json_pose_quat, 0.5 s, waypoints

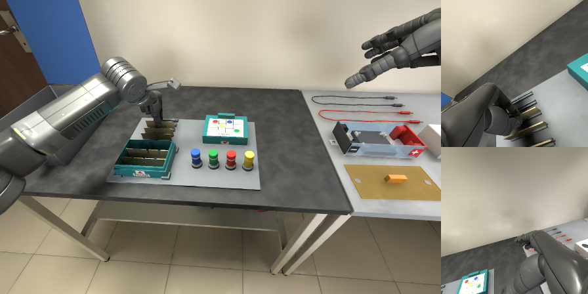R 498 -227 312, 50 55 -67, 81 -58 13, 96, tips 15 -12 123, 21 106 124, 4 106 125, -13 107 122, -28 104 102. L 689 201 46, 0 0 -100, -100 -6 0, 0, tips 15 -38 125, 17 -50 125, 6 -44 70, -10 -40 62, -21 -40 56. Camera 184 0 438, 70 0 -71, 0 -100 0
{"right": {"position": [0.498, -0.227, 0.312], "rotation": [0.132, -0.801, -0.442, -0.383], "gripper": 0.096, "thumb": [0.015, -0.012, 0.123], "index": [0.021, 0.106, 0.124], "middle": [0.004, 0.106, 0.125], "ring": [-0.013, 0.107, 0.122], "little": [-0.028, 0.104, 0.102]}, "left": {"position": [0.689, 0.201, 0.046], "rotation": [0.001, 0.729, -0.685, 0.000], "gripper": 0.000, "thumb": [0.015, -0.038, 0.125], "index": [0.017, -0.050, 0.125], "middle": [0.006, -0.044, 0.070], "ring": [-0.010, -0.040, 0.062], "little": [-0.021, -0.040, 0.056]}}

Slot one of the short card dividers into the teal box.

{"right": {"rotation": [0.131, -0.800, -0.442, -0.384]}, "left": {"position": [0.689, 0.201, 0.088], "rotation": [0.000, 0.732, -0.681, 0.002], "thumb": [0.017, -0.048, 0.122], "index": [0.017, -0.046, 0.123], "middle": [0.006, -0.044, 0.065], "ring": [-0.010, -0.041, 0.057], "little": [-0.021, -0.040, 0.053]}}
